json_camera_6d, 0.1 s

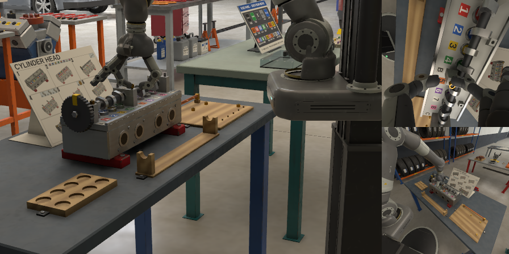R -174 -122 1870, -4 95 30, -97 -11 22, 23, tips 0 -24 158, 30 125 157, 0 22 160, -30 124 157. Base. Camera 614, -1 -96 -29
{"arm": {"position": [-0.174, -0.122, 1.870], "rotation": [-0.244, 0.281, -0.928, -0.969, -0.113, 0.220], "gripper": 0.023, "thumb": [0.000, -0.024, 0.158], "index": [0.030, 0.125, 0.157], "middle": [0.000, 0.022, 0.160], "ring": [-0.030, 0.124, 0.157]}, "base": [0.000, 0.000, 0.000]}

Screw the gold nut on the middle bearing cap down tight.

{"arm": {"position": [-0.177, -0.123, 1.877], "rotation": [-0.637, 0.229, -0.736, -0.770, -0.228, 0.596], "gripper": 0.022, "thumb": [0.000, -0.024, 0.158], "index": [0.030, 0.125, 0.157], "middle": [0.000, 0.021, 0.160], "ring": [-0.030, 0.125, 0.157]}, "base": [0.000, 0.000, 0.000]}
